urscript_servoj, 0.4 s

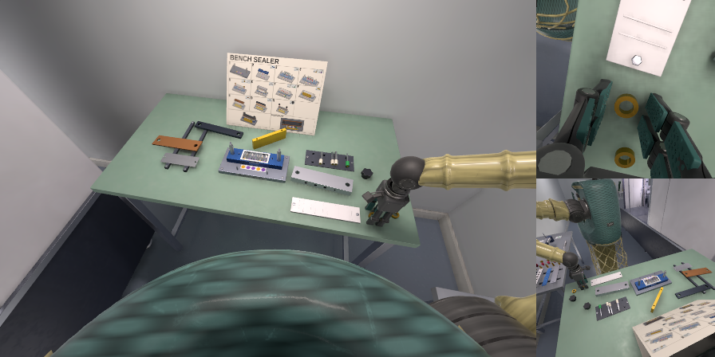R joints 141 70 8 137 -104 -57 -17, 443 -388 20, -1 -1 -100, 97 -24 -1, 44. Torso joints 716. Base. Head -3 54. Camera 124 -5 695, 59 -3 -81, -5 -100 0
servoj([2.4649, 1.2238, 0.1361, 2.3909, -1.8081, -1.0007, -0.2948])
rq_move(154)
set_torso([0.716])
set_base([0.000, 0.000, 0.0000])
set_head([-0.0549, 0.9404])

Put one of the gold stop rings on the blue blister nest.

servoj([2.4669, 1.2254, 0.1342, 2.3898, -1.8096, -0.9986, -0.2965])
rq_move(209)
set_base([0.000, 0.000, 0.0002])
